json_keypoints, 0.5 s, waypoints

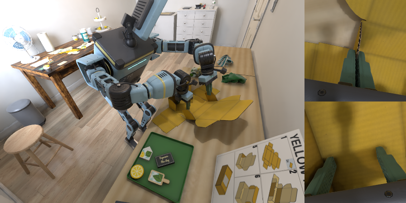R 542 4 16, 3 16 -99, 99 -16 0, 66. L 638 137 71, 31 -4 -95, -16 -99 -1, 3. Base. Camera 836 -555 594, -53 54 -66, 75 66 -7
{"right": {"points": [538.2, -15.6, 134.4, 498.9, 10.9, 16.0, 584.2, -3.2, 16.1]}, "left": {"points": [600.5, 141.9, 185.0, 635.8, 125.6, 70.9, 639.4, 148.3, 71.0]}, "base": [0.0, 0.0, 0.000]}

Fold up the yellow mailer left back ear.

{"right": {"points": [539.4, -15.8, 118.5, 501.0, 10.9, -0.1, 586.1, -4.4, 0.3]}, "left": {"points": [545.3, 151.6, 160.7, 599.0, 130.7, 54.7, 603.0, 154.8, 54.9]}, "base": [-0.1, -0.1, 0.000]}
